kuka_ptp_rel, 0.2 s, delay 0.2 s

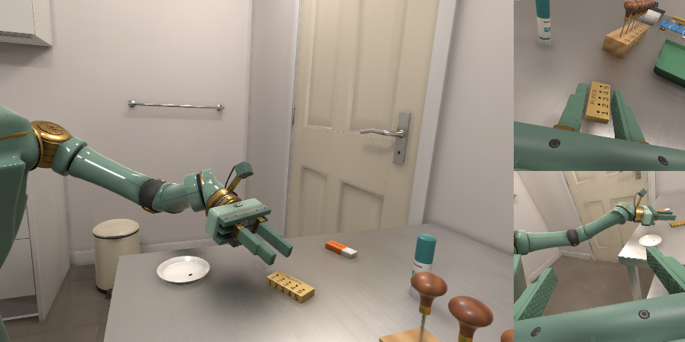R joints 34 61 31 138 -73 74 -36, 427 -211 208, 31 93 -18, 94 -33 -5, 110. L joints 84 23 -48 79 46 -45 -148, 836 94 47, 86 -43 -28, -45 -89 1, 30. Torso joints 84. Camera 941 -359 269, -30 94 -19, 95 31 4

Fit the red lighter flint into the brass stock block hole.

R: PTP_REL {A1 0.01, A2 0.02, A3 -0.06, A4 -0.03, A5 0.00, A6 -0.03, A7 -0.02}
L: PTP_REL {A1 0.82, A2 1.55, A3 0.55, A4 3.59, A5 1.67, A6 -3.57, A7 2.33}
L: GRIP(36.6)
